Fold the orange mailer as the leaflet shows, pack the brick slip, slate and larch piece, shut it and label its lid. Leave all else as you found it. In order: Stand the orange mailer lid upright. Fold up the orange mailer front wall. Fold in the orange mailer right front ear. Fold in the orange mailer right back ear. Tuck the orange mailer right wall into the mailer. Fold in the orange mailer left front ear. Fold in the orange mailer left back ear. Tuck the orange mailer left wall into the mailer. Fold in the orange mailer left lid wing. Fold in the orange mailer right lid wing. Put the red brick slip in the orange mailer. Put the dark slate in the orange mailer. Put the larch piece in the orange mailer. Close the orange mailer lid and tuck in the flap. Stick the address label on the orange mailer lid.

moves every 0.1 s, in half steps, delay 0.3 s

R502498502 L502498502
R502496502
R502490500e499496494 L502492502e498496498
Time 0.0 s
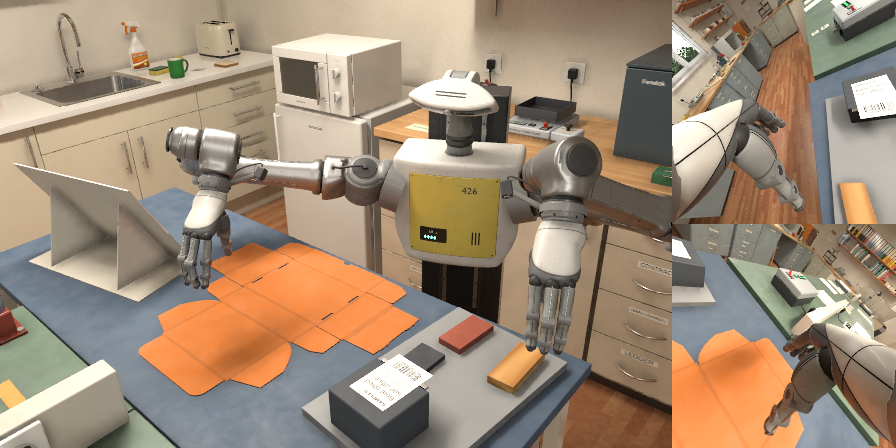C527 R431650507500600500467500406104t509490633i525612635m507613635r489613631e414635606 L567638435500600500533500594103t509510633i525388635m506387635r489387631e652630481

R504484501e499488494 L504484501e498488500
R504478503e501482496 L504478501e498482500
R502472502e501478496 L504474503e496476499
R502464502e499472494 L502464502e496470497
R502460502e499464494 L502458502e496462497
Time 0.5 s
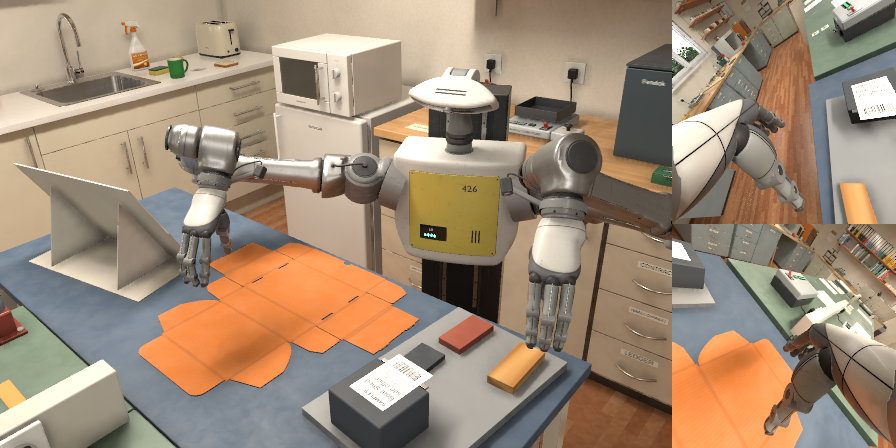C527 R431648507500600500467500406104t509490633i525612635m507613635r489613631e414633606 L567637435500600500533500594103t509510633i525388635m506387635r489387631e652629480

R502454502e499458494 L502454502e496458497
R502448500e501456492 L502450502e496454499
R504446501e502460490 L502450500e494456499
R502456502e499466492 L504458501e496464499
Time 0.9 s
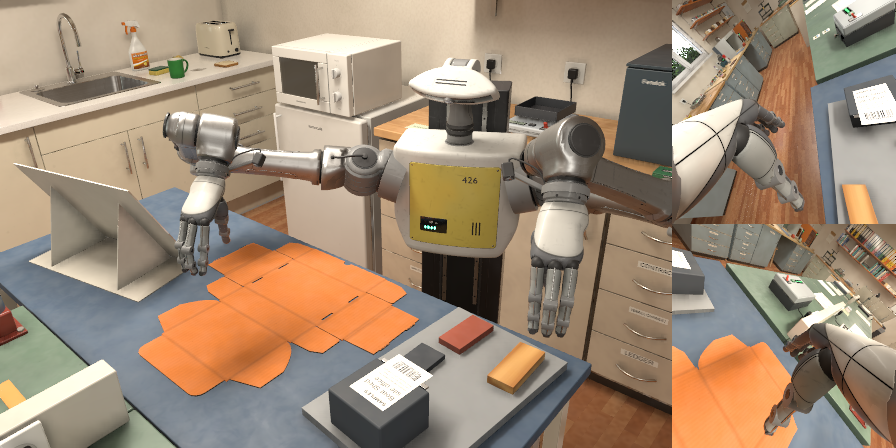C527 R431640507500600500467500406104t509490633i525612635m507613635r489613631e414624606 L567628435500600500533500594103t509510633i525388635m506387635r489387631e652620480

R502462502e499466494 L502460502e496466497
R502458502e499462496 L502458502e496462497
R504452503e499456494 L502452502e496456499
R504452503e501456494 L504452503e498456500
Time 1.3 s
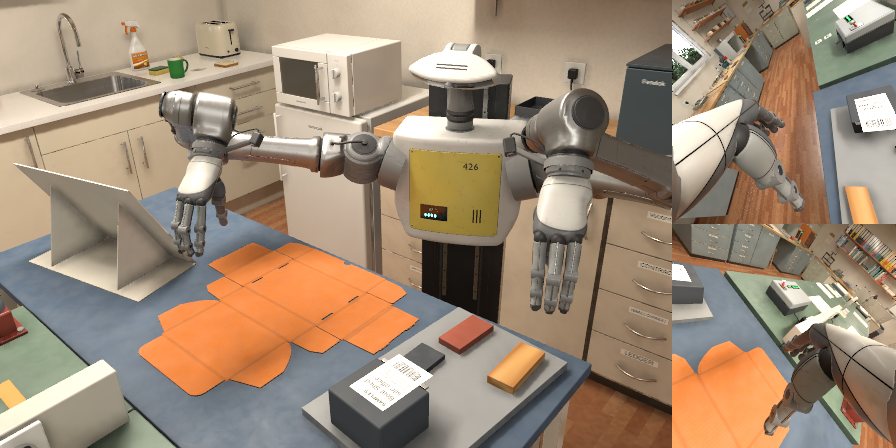C527 R431630507500600500467500406104t509490633i525612635m507613635r489613631e414616606 L567619435500600500533500594103t509510633i525388635m506387635r489387631e651611481

R502456500e499462494 L504458503e498462500
R502460500e499464494 L502462500e498464498
R502458500e499460494 L502458500e496460497
R502454502e501458496 L502454502e498456498
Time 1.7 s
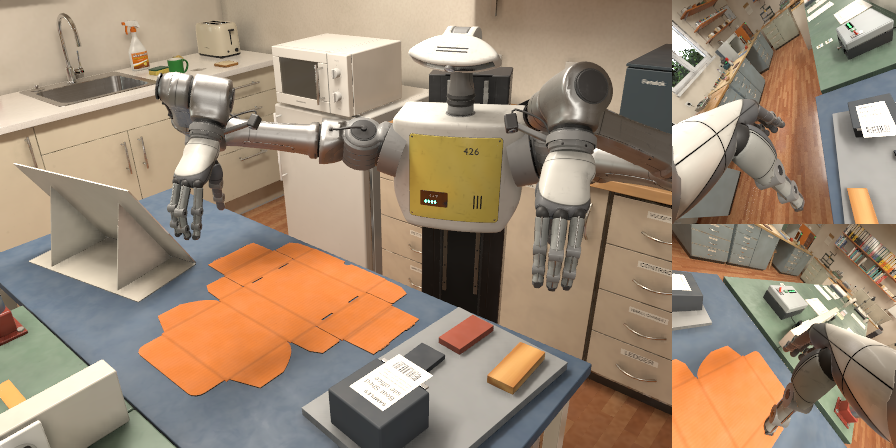C527 R431621507500600500467500406104t509490633i525612635m507613635r489613631e414606606 L567609435500600500533500594103t509510633i525388635m506387635r489387631e651602481

R504450503e501456494 L504452503e496456499
R504458503e501464494 L504458503e496464499
R502466502e499472494 L504466503e496470497
R502462500e499466494 L502462500e496466497
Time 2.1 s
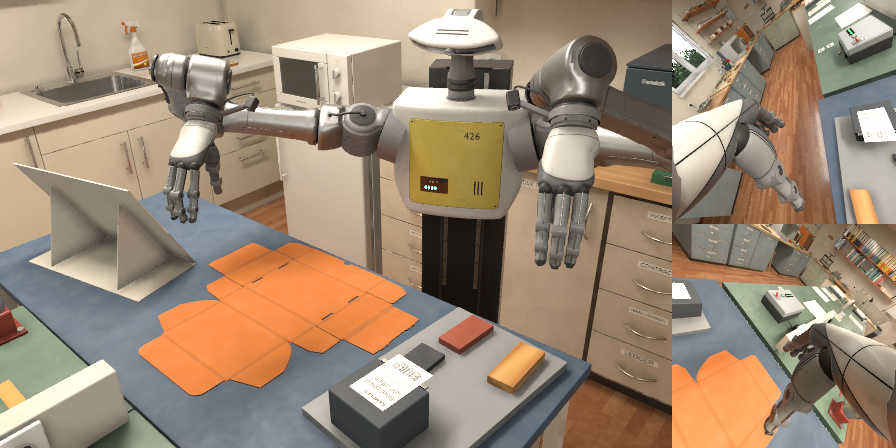C527 R431612507500600500467500406104t509490633i525612635m507613635r489613631e414597606 L567600435500600500533500594103t509510633i525388635m506387635r489387631e651592481

R502458500e499462494 L502458500e496460497
R504452503e499458494 L502454502e496458499
R503454505e499460494 L503456505e496460499
R502456502e499462494 L504456503e496460499
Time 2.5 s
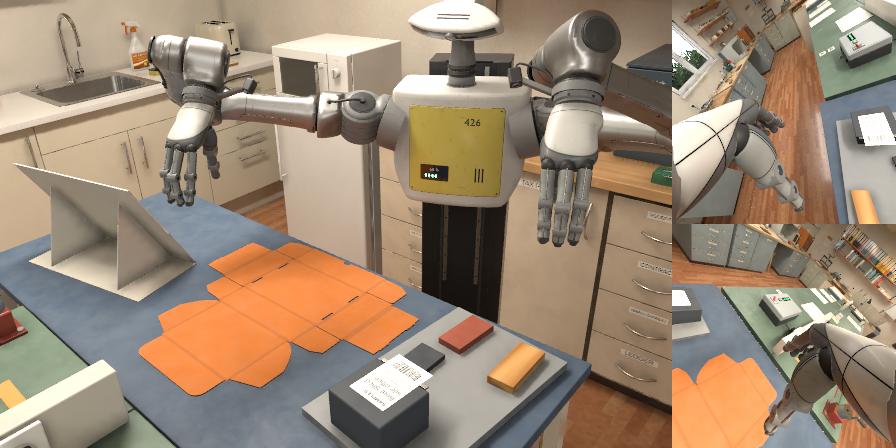C527 R431604507500600500467500406104t509490633i525612635m507613635r489613631e414589605 L567592435500600500533500594103t509510633i525388635m506387635r489387631e651584480

R502458500e499464494 L504458501e496462497
R502454500e499460494 L502456500e496458497
R504452503e499456494 L502454502e496456499
R504454503e501458494 L504454503e496458499
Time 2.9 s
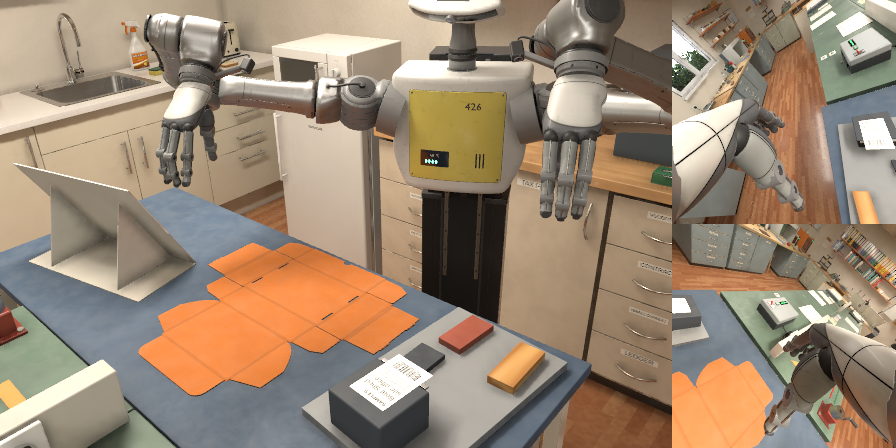C527 R431595507500600500467500406104t509490633i525612635m507613635r489613631e414580605 L567583435500600500533500594103t509510633i525388635m506387635r489387631e651575481

R504460503e499466494 L504460503e496464499
R502462502e499468494 L504462503e496466497
R502458502e499462494 L502458502e496462497
R502454502e499458494 L502456502e496458497
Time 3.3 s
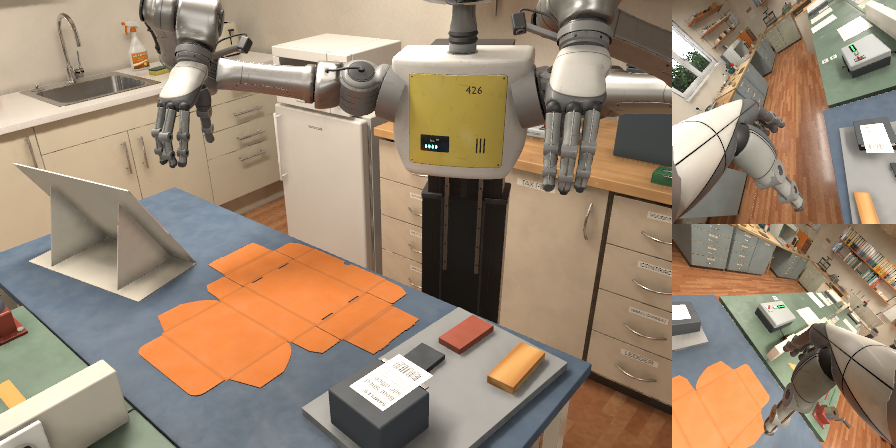C527 R431586507500600500467500406104t509490633i525612635m507613635r489613631e414571606 L567574435500600500533500594103t509510633i525388635m506387635r489387631e651566481

R504452503e499456494 L504452503e496456499
R504452503e499458492 L504454503e496458499
R504454503e499462492 L504456503e496460499
R504458501e499464492 L502460502e496462497
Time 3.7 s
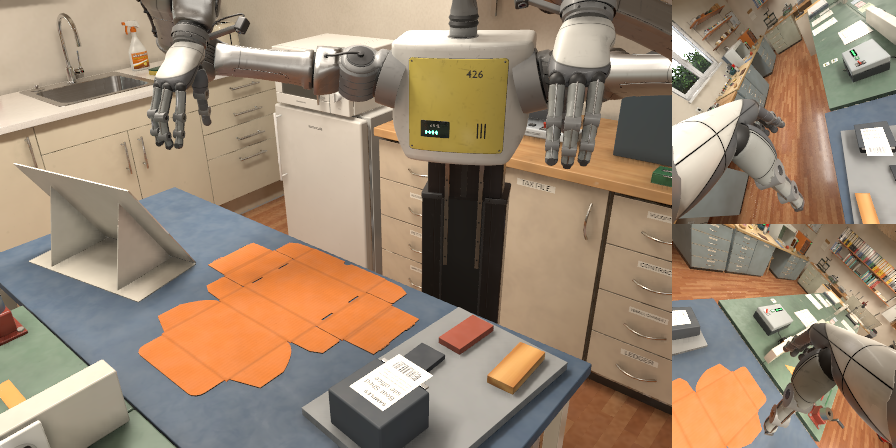C527 R431577507500600500467500406104t509490633i525612635m507613635r489613631e414562606 L567565435500600500533500594103t509510633i525388635m506387635r489387631e651557481

R502458500e499462494 L502458500e496460497
R502456502e499458494 L502454502e496458497
R504452503e501456494 L504452503e496456499
R504456503e501462494 L504458503e496462499
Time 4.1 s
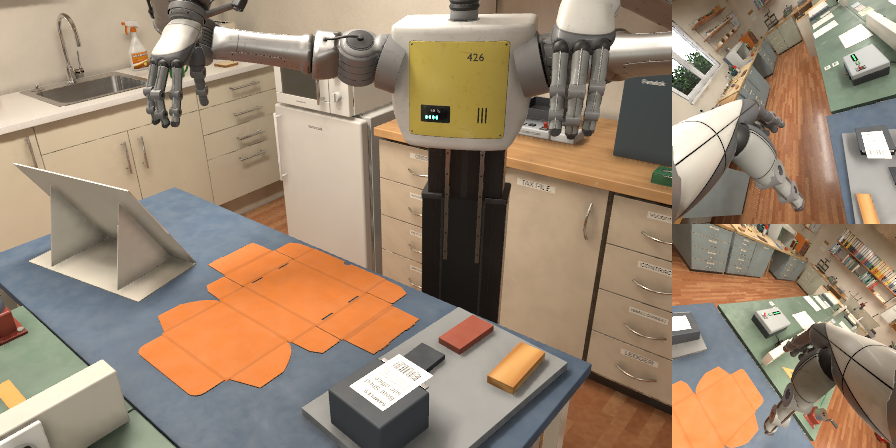C527 R431568507500600500467500406104t509490633i525612635m507613635r489613631e414553606 L567556435500600500533500594103t509510633i525388635m506387635r489387631e651548481

R504462503e499470492 L504464503e496468497
R502462502e499466494 L504462503e496466497
R502462502e499462496 L504462501e498464498
R504466503e498462498 L504466503e500464498
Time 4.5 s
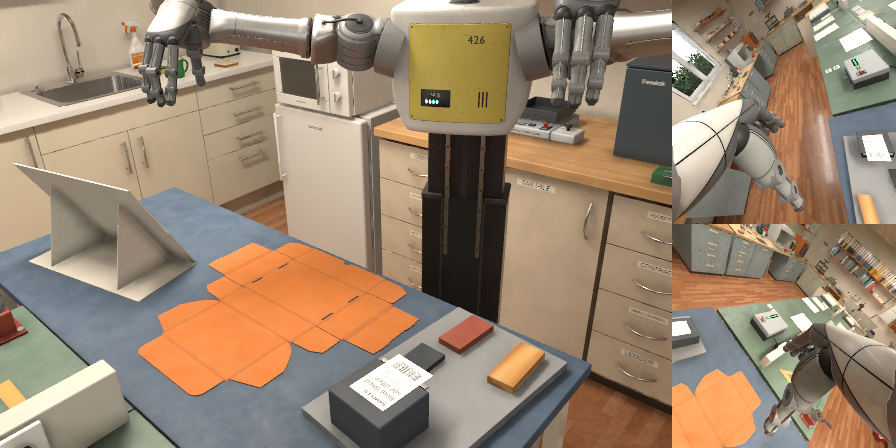C527 R431559507500600500467500406104t509490633i525612635m507613635r489613631e414544606 L567548435500600500533500594103t509510633i525388635m506387635r489387631e651540481

R504472503e499470496 L504472503e500470498
R504478503e499482494 L504480503e500482500
R504486503e499494492 L504488501
Re499502492 L502492500
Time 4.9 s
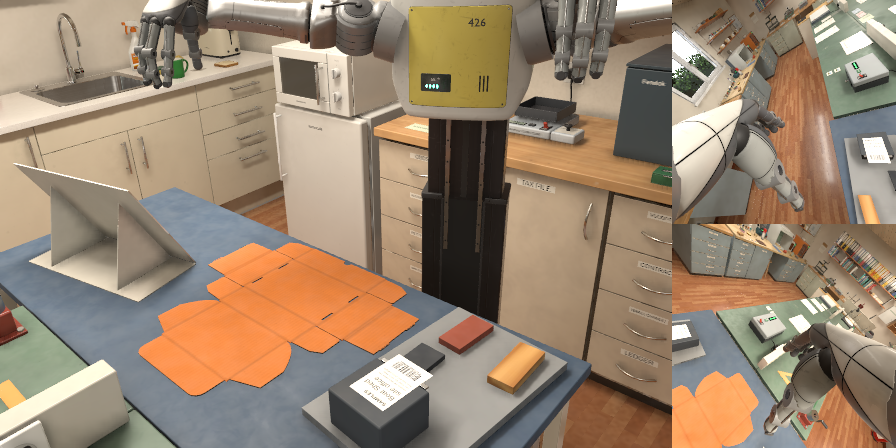C527 R431552507500600500467500406104t509490633i525612635m507613635r489613631e414536606 L567540435500600500533500594103t509510633i525388635m506387635r489387631e652532481

R502494500
hold
hold
hold
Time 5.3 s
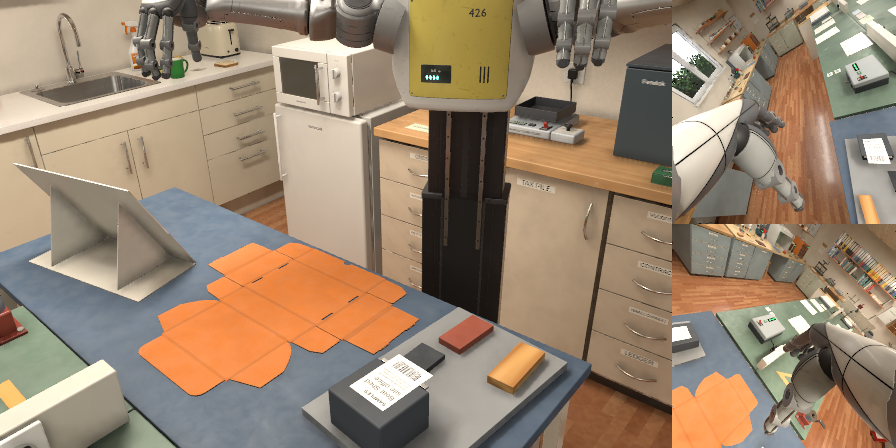C527 R431550507500600500467500406104t509490633i525612635m507613635r489613631e414535606 L567538435500600500533500594103t509510633i525388635m506387635r489387631e652530481

B498499497
B491495486
B481490471
B471485456
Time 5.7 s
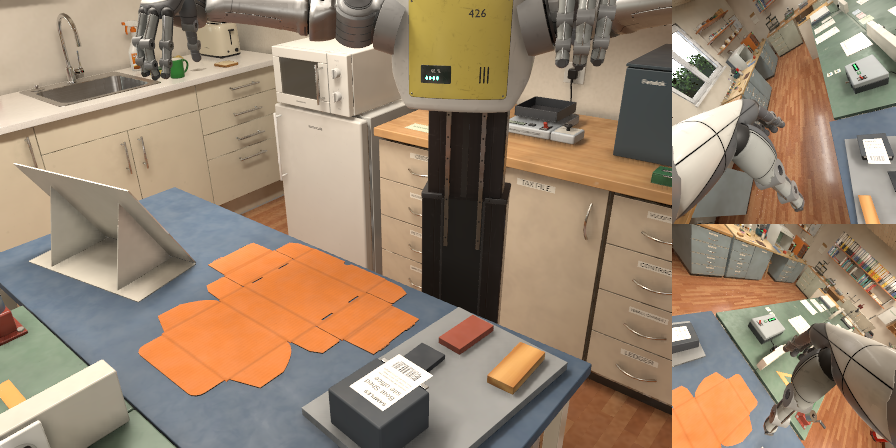C527 R431550507500600500467500406104t509490633i525612635m507613635r489613631e414535607 L567538435500600500533500594103t509510633i525388635m506387635r489387631e651530481

B463482443
B456479434
B453477430
B454477430
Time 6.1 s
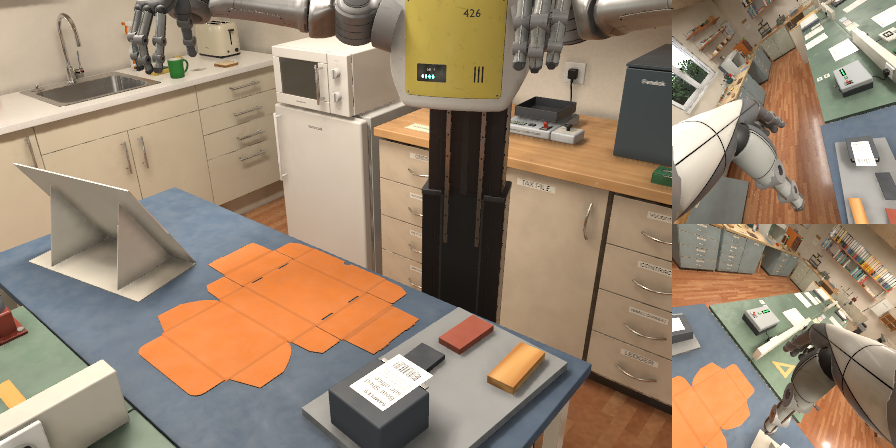C527 R421550530500600501458501409104t509490633i525612635m507613635r489613631e414534639 L550539445500600501542499591103t509510633i525388635m506387635r489387631e634530485

B457480434
B463483443
B471486455
B481490470
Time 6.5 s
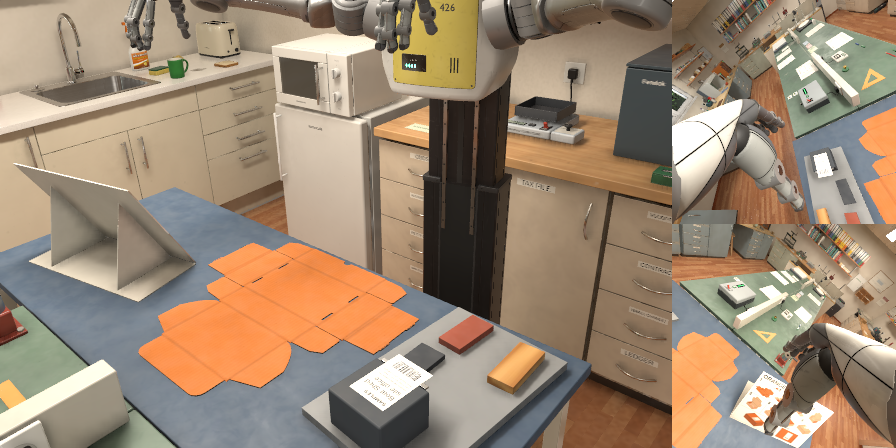C527 R405550587500600500440500420104t509490633i525612635m507613635r489613631e421535691 L514538477501600500560500580103t509510633i525388635m506387635r489387631e606530496

hold
hold
hold
hold
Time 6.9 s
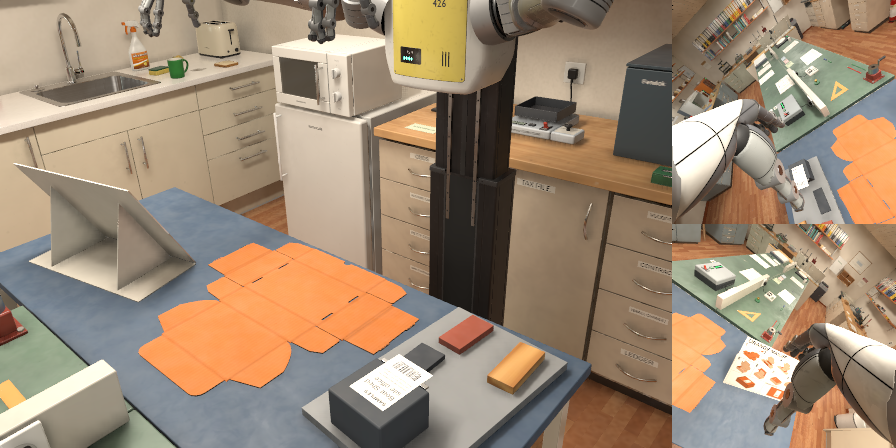C527 R403550618500600500431500427104t509490633i525612635m507613635r489613631e427535713 L499538496500600500569500573103t509510633i525388635m506387635r489387631e594531503

hold
hold
hold
hold
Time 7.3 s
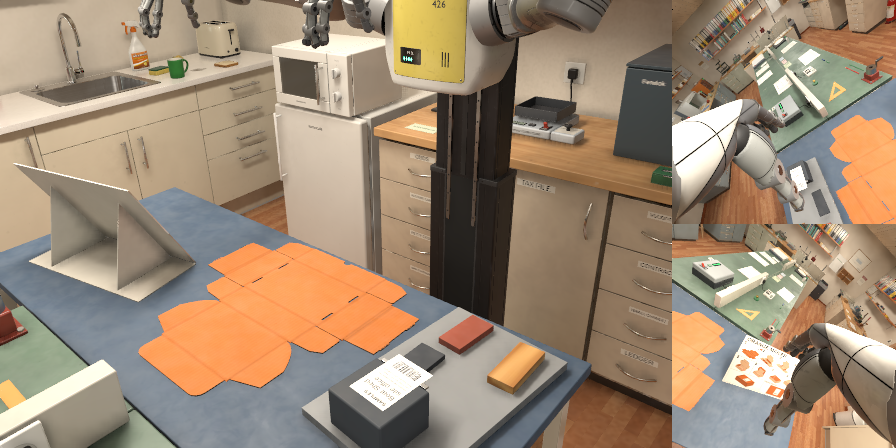C527 R402550615500600501431501427104t509490633i525612635m507613635r489613631e428535714 L498539494500600501569499573103t509510633i525388635m506387635r489387631e594530502

hold
R503500494
hold
L504500503
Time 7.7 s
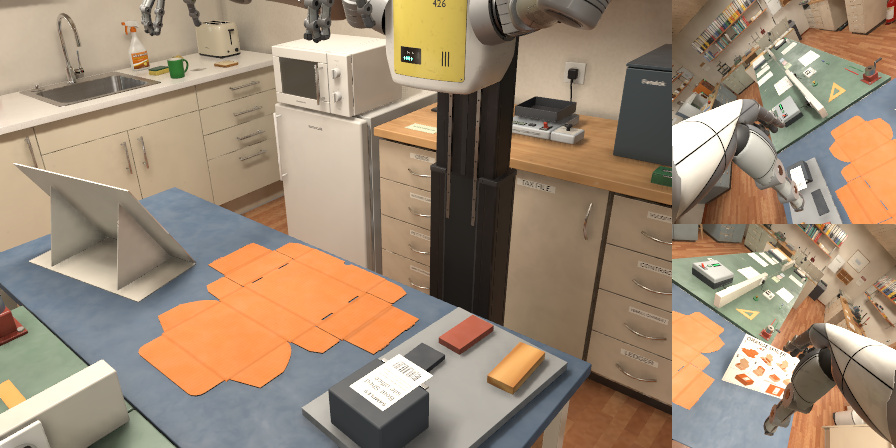C527 R403550617500600500431500427104t509490633i525612635m507613635r489613631e428535714 L498538496500600500569500573103t509510633i525388635m506387635r489387631e594530503

L500518500500500500500
L490552488500502498500
L480594476503502494500
L473636469505502493500e481580493
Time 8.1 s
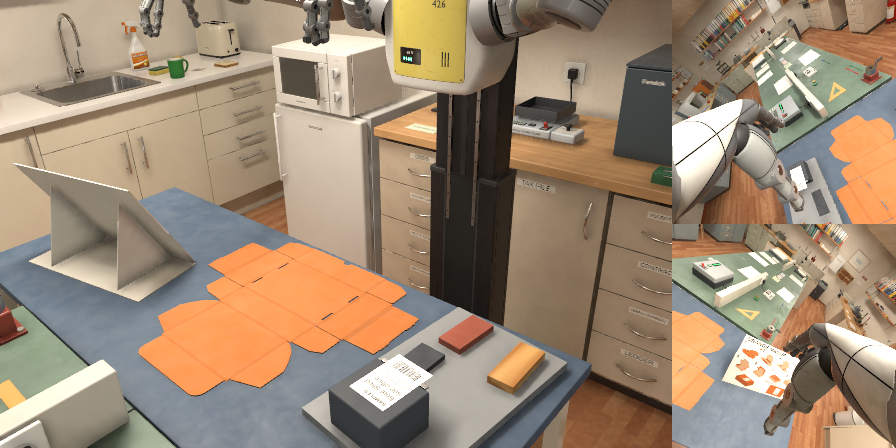C527 R403550616500600500431500427104t509490633i525612635m507613635r489613631e428535714 L498539495500600500569500573103t509510633i525388635m506387635r489387631e594531502

L473670469505502495500e485606493
L480694472505502495500e492626501
L493710479505500497500e503636509
L507714485504498499500e514636516
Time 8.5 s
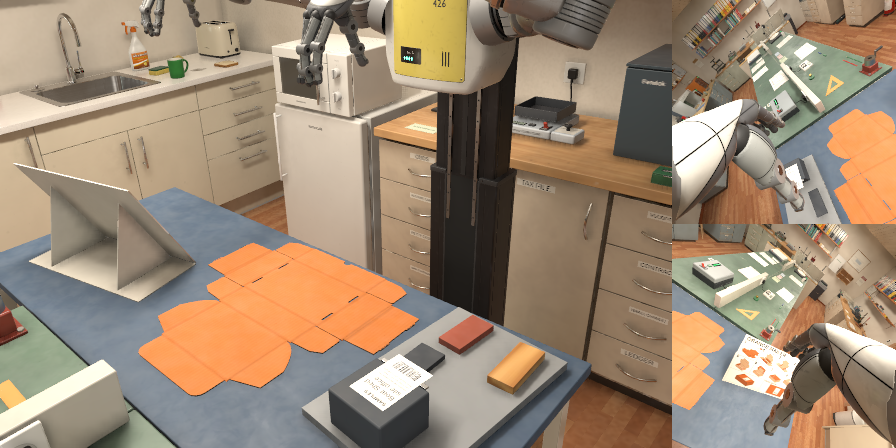C527 R403550616500600500431500427104t509490633i525612635m507613635r489613631e428535714 L493562490505600503570495572103t509510633i525388635m506387635r489387631e592547501

L517718495e520642528
L528712504502498498500e526636537
L536700516504498499500e531624544
L541678525e533610546
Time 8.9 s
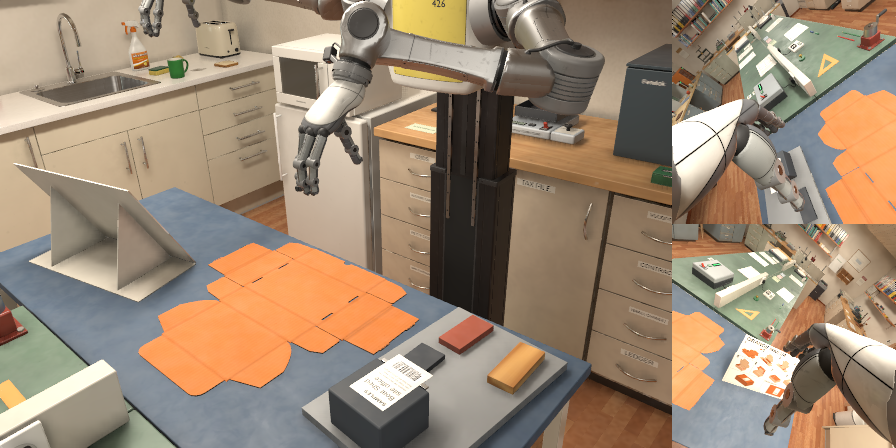C527 R403550616500600500431500427104t509490633i525612635m507613635r489613631e428535714 L491606486508599507569490572103t509510633i525388635m506387635r489387631e594575504

L539650533502500500500e531592544
L536616530e526570539
L528578525500500500500e518548529
L518540515
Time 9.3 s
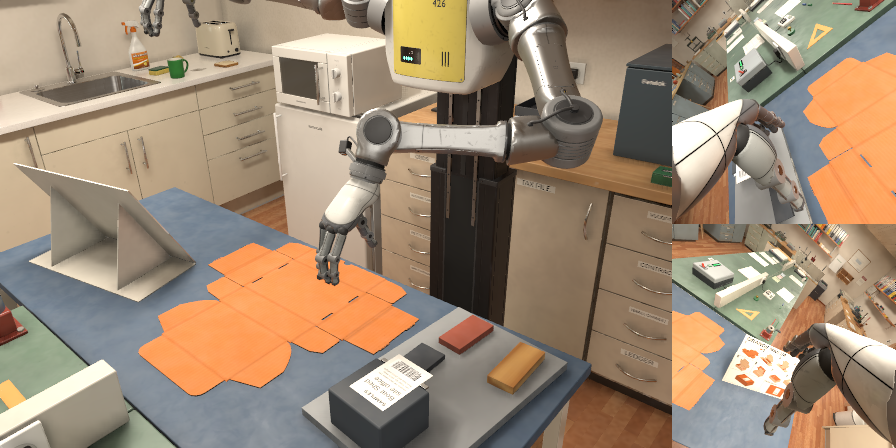C527 R403550616500600500431500427104t509490633i525612635m507613635r489613631e428535714 L498646490509599509568487572103t509510633i525388635m506387635r489387631e602598513

L507514505
R502498500 L502500500500500500500
hold
hold
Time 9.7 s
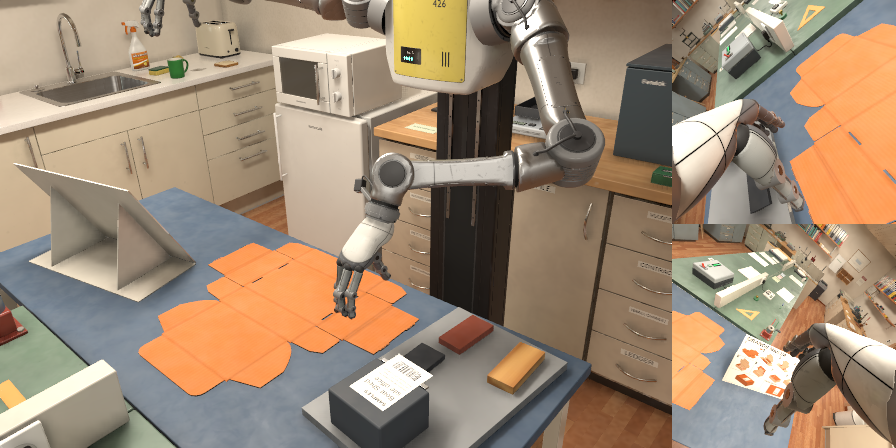C527 R403550617500600500431500427104t509490633i525612635m507613635r489613631e428535714 L503661494510599510568486572103t509510633i525388635m506387635r489387631e605604517

hold
hold
L504496501
L504496501
hold
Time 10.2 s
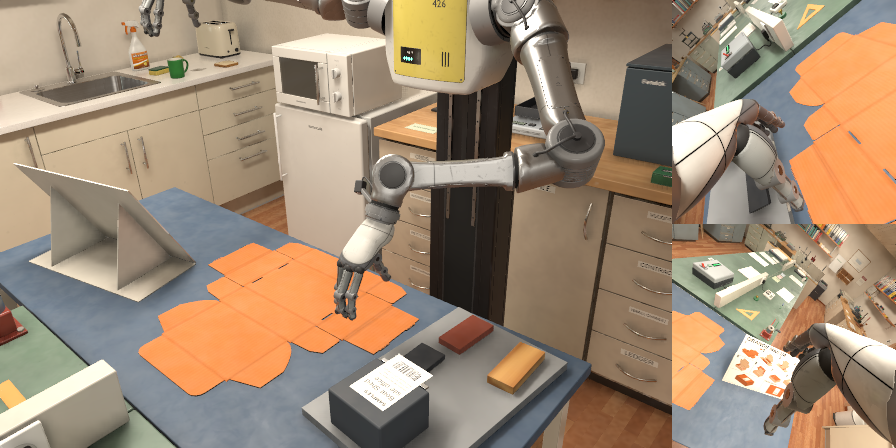C527 R403550616500600500431500427104t509490633i525612635m507613635r489613631e428535714 L503661494510599510568486572103t509510633i525388635m506387635r489387631e605604517

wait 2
R504498499
R505498497496504497500
R505498493492506497500
R506498487489508494500
R507500483487512492500e497502493
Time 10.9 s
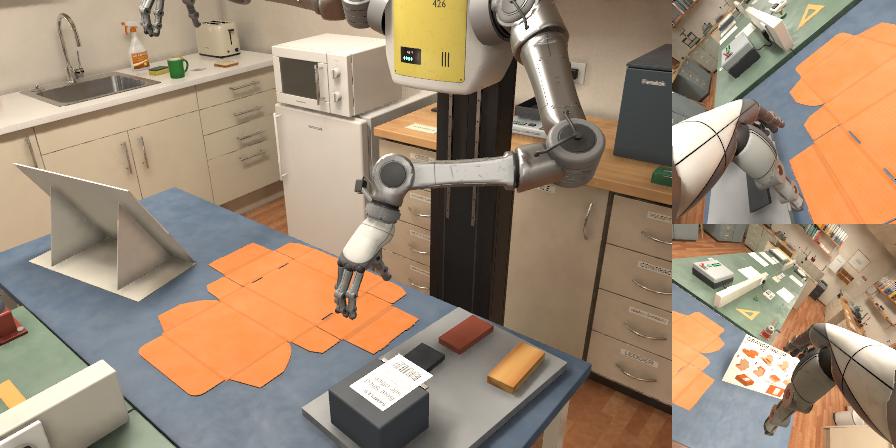C527 R403550616500600500431500427104t509490633i525612635m507613635r489613631e428535713 L503660494510599510568486572103t509510633i525388635m506387635r489387631e605604517

R507500479484516489500e499498496
R510498475480518489500e499500496
R511500471478520486500e497504493
R511498467475522482500e497504493
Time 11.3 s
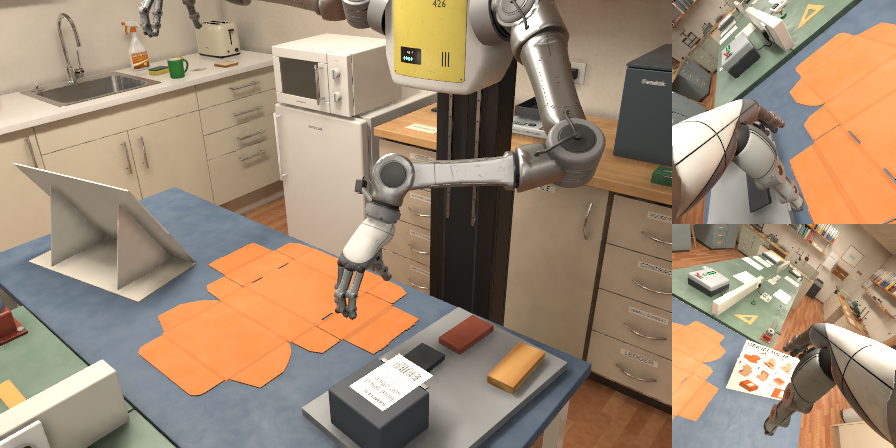C527 R403550613505599491426498433104t509490633i525612635m507613635r489613631e428535714 L503660494510599510568486572103t509510633i525388635m506387635r489387631e605604517

R512496463471524479500e497504493
R512496461468526474500e498504498
R515494460466528472500e498506500
R515492460463530468500e498506498
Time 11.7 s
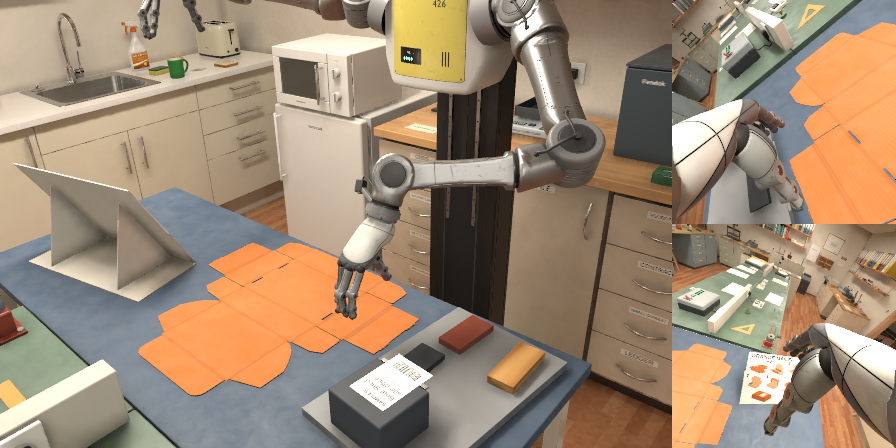C527 R405550605514595473416497446104t509490633i525612635m507613635r489613631e428535714 L503660494510599510568486572103t509510633i525388635m506387635r489387631e605604517

R517490458461530463500e498504498
R515488460460532459500e498504498
R515486460459532455500e497508495
R514486462457532451500e498508500
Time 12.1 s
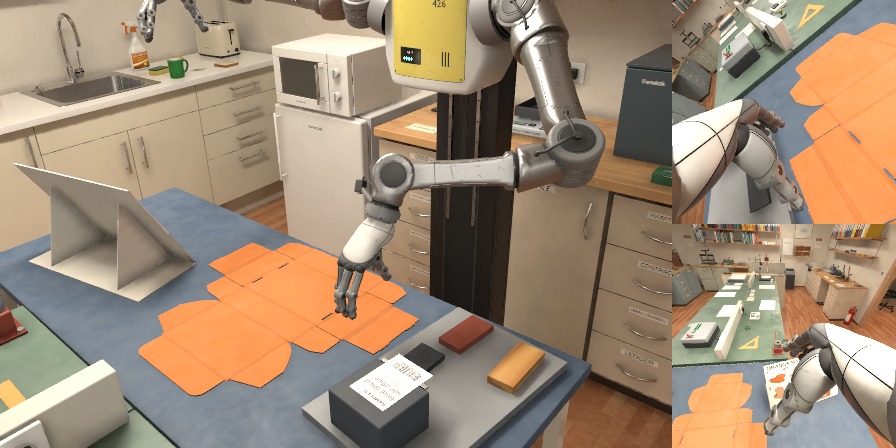C527 R408548595525580446407505464104t509490633i525612635m507613635r489613631e428535714 L503660494510599510568486572103t509510633i525388635m506387635r489387631e605604517

R514484464454532444500e498506498
R513482468455532440500e498506498
R513482472456532436500e498506500
R512482476455530430500e498506498
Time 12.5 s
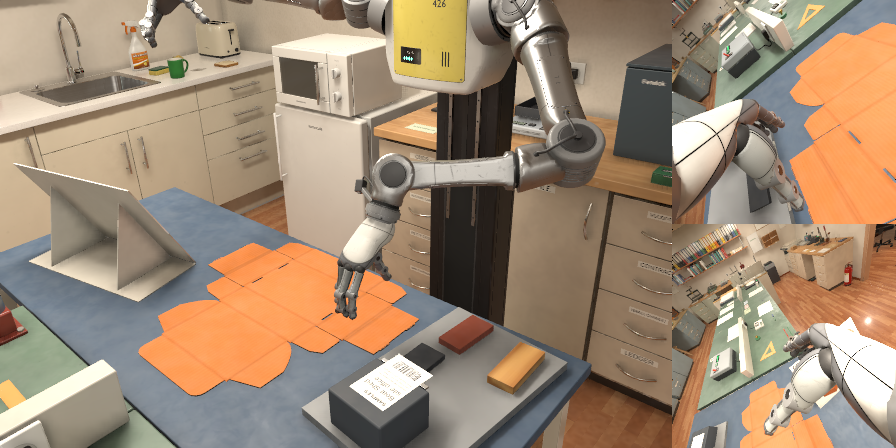C527 R411545585532550419406530481104t509490633i525612635m507613635r489613631e428536714 L503661494510599510568486572103t509510633i525388635m506387635r489387631e605604517

R509484479455528426500e498508500
R507486485456526422500e498506498
R506488489457522418500e498506498
R505490493457520414500e498508500
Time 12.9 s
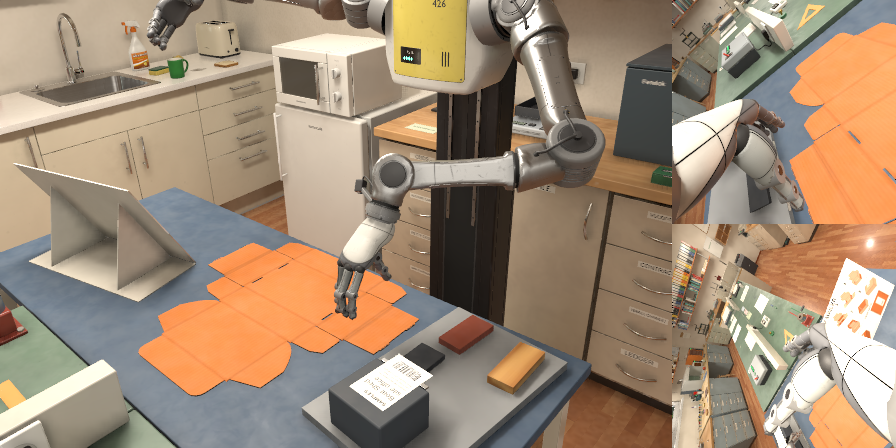C527 R412539578525505403427567485104t509490633i525612635m507613635r489613631e428536715 L503660494510599510568486572103t509510633i525388635m506387635r489387631e605604517

R509494495458518410500e497510493
R513498494457514404500e495512491
R520500491456508396500e493516491
R533500483451500379500e489524480
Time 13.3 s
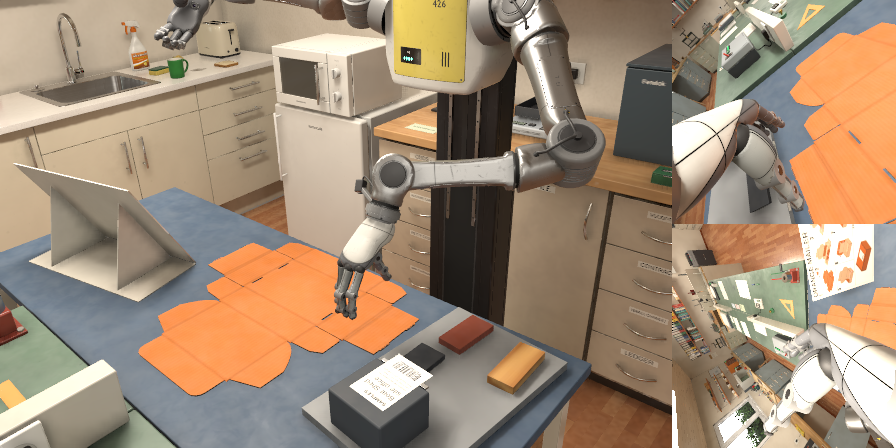C527 R412536576499466406474591467104t509490633i525612635m507613635r489613631e428537716 L503660494510599510568486572103t509510633i525388635m506387635r489387631e605604517

R548500469447492364500e481542465
R548500455454490371500e476554449
R539504450467494393500e473564439
R527514448479498416500e478570436
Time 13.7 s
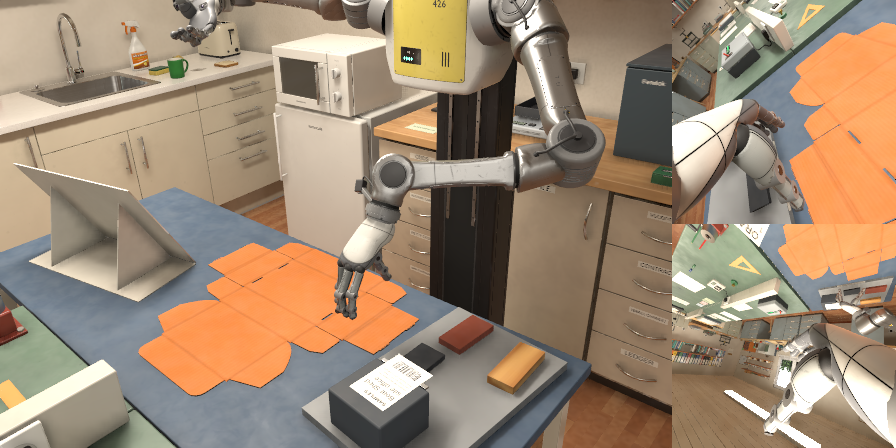C527 R414535574458453422542566438104t509490633i525612635m507613635r489613631e426541713 L503660494510599510568486572103t509510633i525388635m506387635r489387631e605604517

R516528450488502425500e482566434
R512548453495504430500e488568437
R508560453503506432500e492562440
R507572457509508433500e495554442
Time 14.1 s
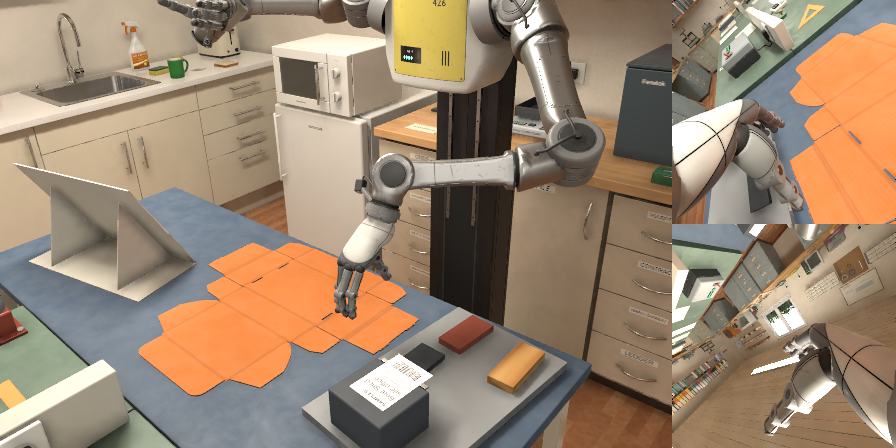C527 R419539563433479429572505431104t509490633i525612635m506613635r489613631e422552700 L503661494510599510568486572103t509510633i525388635m506387635r489387631e605604517

R504584464515512432500e497542443
R499586471517518430500e498530449
R495586481520522428500e499524455
R491584494522528427500e500516464
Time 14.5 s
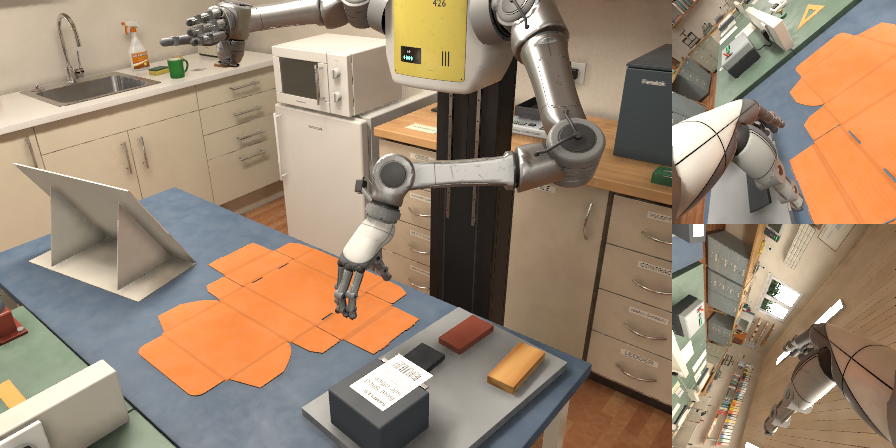C527 R419552555428512432564475428104t509490633i525612635m506613635r489613631e421561692 L503661494510599510568486572103t509510633i525388635m506387635r489387631e605604517

R489582506522534427500e499504467
R489574516524540429500
R490566525523542433500
R493556531522544439500e498486477
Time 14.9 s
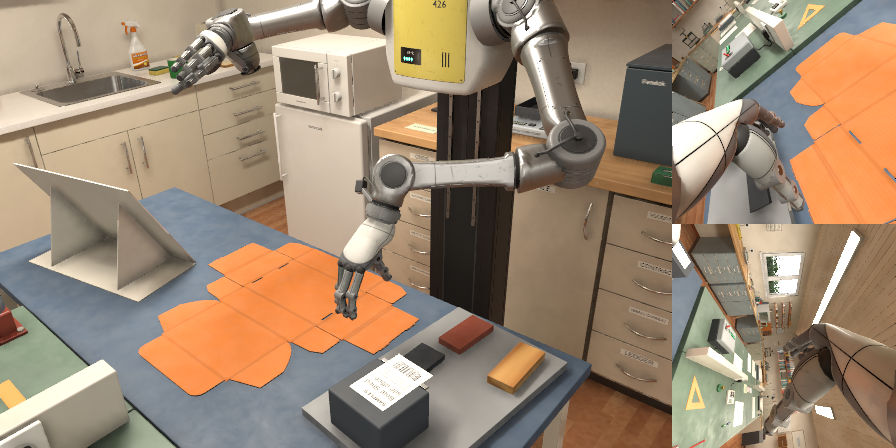C527 R417575551440563451527459413104t509490633i525612635m506613635r489613631e421566682 L503660494510599510568486572103t509510633i525388635m506387635r489387631e605604517

R494548538523546445500e497482481
R498538540522546451500e497478479
R501532541521544457500e498484486
R504524537518540464500e498484486
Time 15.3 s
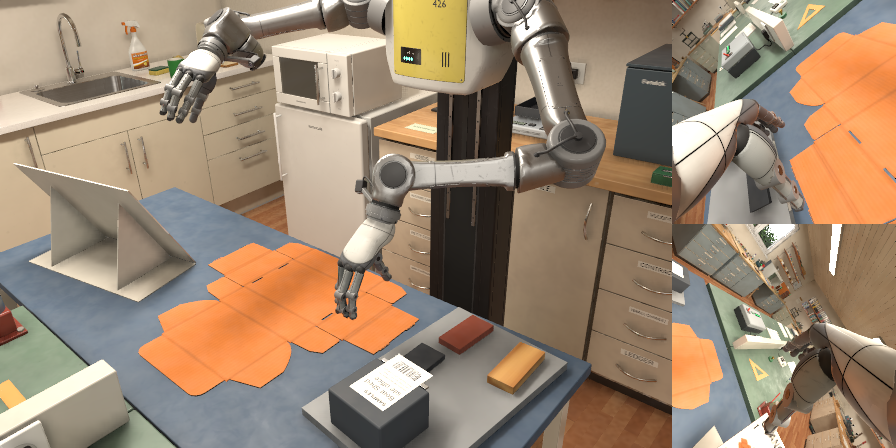C527 R416590558467592479480471406104t509490633i525612635m506613635r489613631e420563679 L503661494510599510568486572103t509510633i525388635m506387635r489387631e605604517

R506520535517534470500
R507514532516530476500
R508508528515524482500
R509506522512520486500
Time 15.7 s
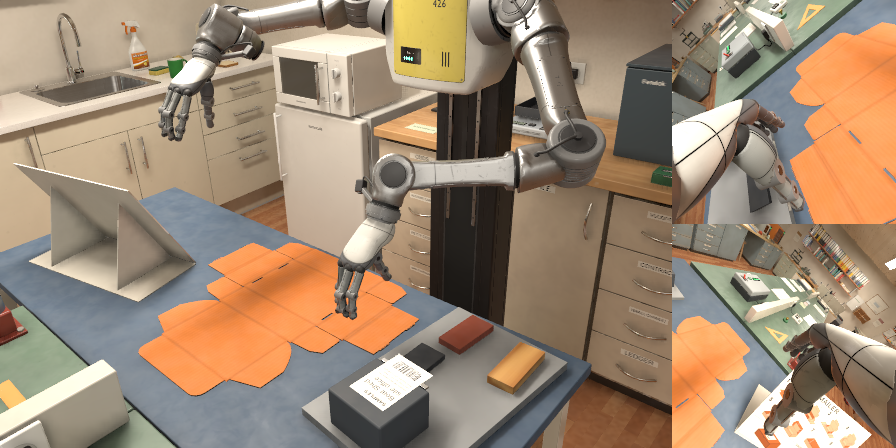C527 R417598567493600499447495415104t509490633i525612635m506613635r489613631e420560677 L503661494510599510568486572103t509510633i525388635m506387635r489387631e605604517

R507504517510514489500
R506502511505508493500e500490490
R503500507503504496500e499490492
Re501500496
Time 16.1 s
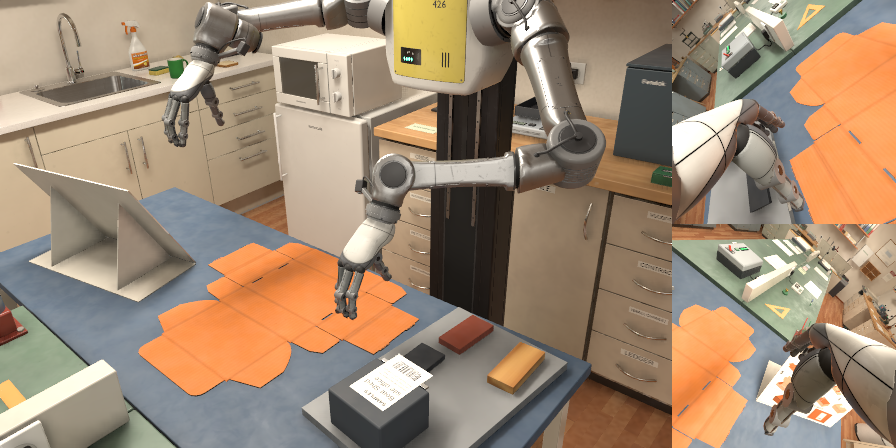C527 R419600572507599508433511426104t509490633i525612635m506613635r489613631e420558676 L503660494510599510568486572103t509510633i525388635m506387635r489387631e605604517

hold
hold
hold
hold
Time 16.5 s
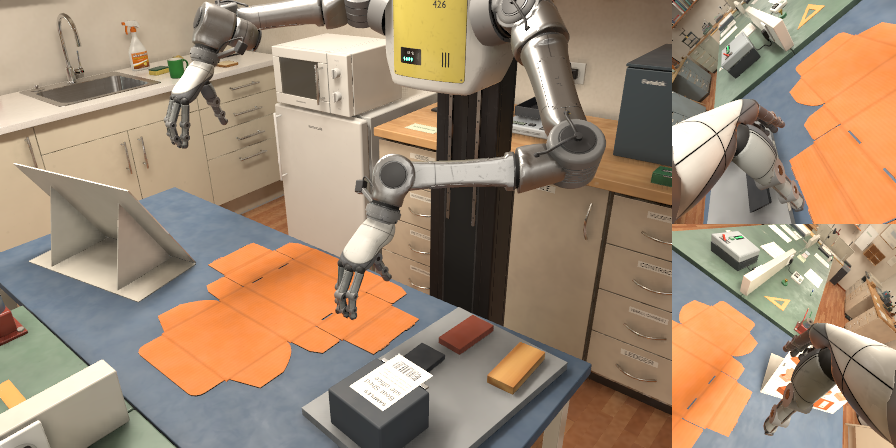C527 R419601574510599510432514428104t509490633i525612635m506613635r489613631e420557676 L503660494510599510568486572103t509510633i525388635m506387635r489387631e605604517

hold
R504494503
hold
R504496503
hold
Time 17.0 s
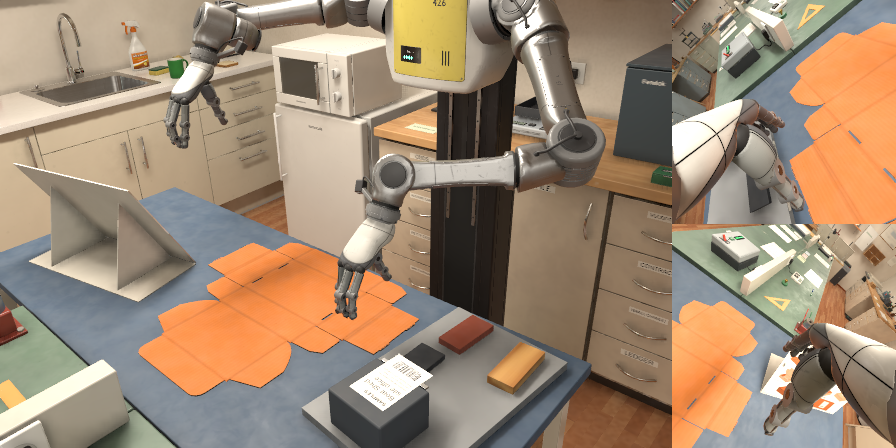C527 R419601573510599510432514428104t509490633i525612635m506613635r489613631e420557676 L503660494510599510568486572103t509510633i525388635m506387635r489387631e605604517

hold
R504540503 L504506503
R504582503 L504514503
R503602505 L504520503
R503602505 L504520503
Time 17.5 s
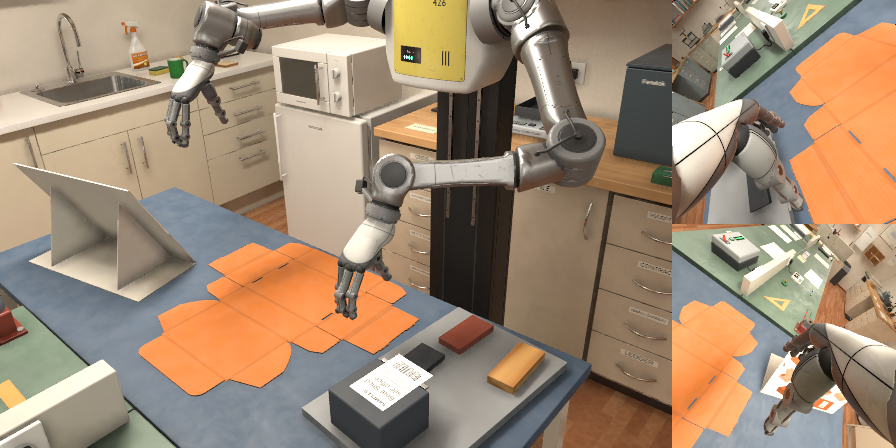C527 R419601573510599510432514428104t509490633i525612635m506613635r489613631e420559676 L503661494510599510568486572103t509510633i525388635m506387635r489387631e605604517

R503600505e510556502 L503520505
R506600503e511552498 L503518505
R504598503 L506518503
R504598503 L504518503
